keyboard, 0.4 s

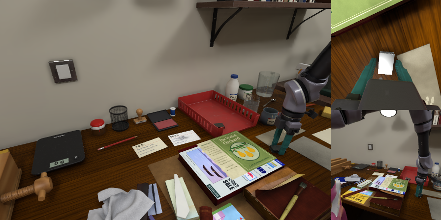R 450 482 573, -2 100 0, 2 0 100, 43. Camera 1258, 0 48 88, 100 0 0

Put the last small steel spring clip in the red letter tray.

> d1 f1 x42
